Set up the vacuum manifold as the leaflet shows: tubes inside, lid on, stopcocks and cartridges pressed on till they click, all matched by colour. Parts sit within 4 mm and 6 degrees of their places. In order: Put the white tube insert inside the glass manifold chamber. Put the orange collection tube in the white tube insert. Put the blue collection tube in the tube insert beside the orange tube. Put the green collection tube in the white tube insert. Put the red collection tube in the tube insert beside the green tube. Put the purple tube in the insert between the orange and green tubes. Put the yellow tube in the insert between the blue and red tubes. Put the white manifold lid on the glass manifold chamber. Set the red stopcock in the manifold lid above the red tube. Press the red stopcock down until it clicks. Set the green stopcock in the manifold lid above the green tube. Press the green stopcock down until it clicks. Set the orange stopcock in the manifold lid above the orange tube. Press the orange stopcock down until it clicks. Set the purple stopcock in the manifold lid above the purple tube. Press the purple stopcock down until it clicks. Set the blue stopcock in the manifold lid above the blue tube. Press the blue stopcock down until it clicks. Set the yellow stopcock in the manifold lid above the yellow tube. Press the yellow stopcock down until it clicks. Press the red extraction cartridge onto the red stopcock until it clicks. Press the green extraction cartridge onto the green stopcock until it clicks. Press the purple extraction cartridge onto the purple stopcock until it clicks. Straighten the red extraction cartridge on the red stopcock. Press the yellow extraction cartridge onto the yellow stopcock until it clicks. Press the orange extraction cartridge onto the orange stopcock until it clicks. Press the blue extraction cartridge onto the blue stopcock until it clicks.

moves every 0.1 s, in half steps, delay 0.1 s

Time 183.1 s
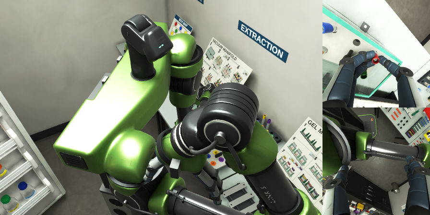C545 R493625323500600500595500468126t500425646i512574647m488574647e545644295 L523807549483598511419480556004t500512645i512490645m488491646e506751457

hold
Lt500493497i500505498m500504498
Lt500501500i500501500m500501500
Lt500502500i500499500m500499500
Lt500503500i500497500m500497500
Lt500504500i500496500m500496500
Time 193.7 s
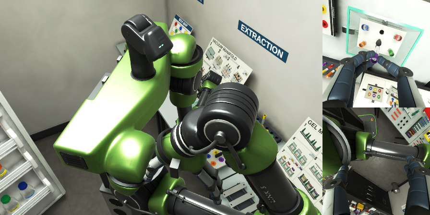C545 R493625323500600500595500468126t500425646i512574647m488574647e545644294 L540792543505599491444510582003t500509643i512490646m488490645e507750459

L498514501500512500500t500483492i500518491
L498506501500520500500
L500502500500530500500
L500500500500536500500
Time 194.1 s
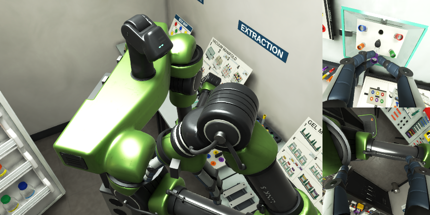C545 R493625323500600500595500468126t500425646i512574647m488574647e545644295 L540794543504599490454511588003t500510644i512490646m488490645e507751458

L498502501500536500500
L498502501502532499500
L498506501502524499500
L500508500500514500500
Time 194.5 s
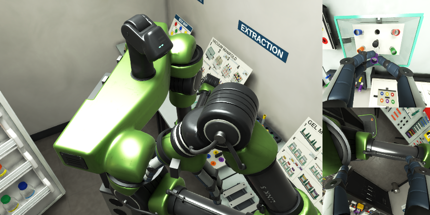C545 R493625323500600500595500468126t500425646i512574647m488574647e545644295 L541795543502600490473510596003t500510644i512490646m488490645e506751456

hold
L498504501499502498500
hold
hold
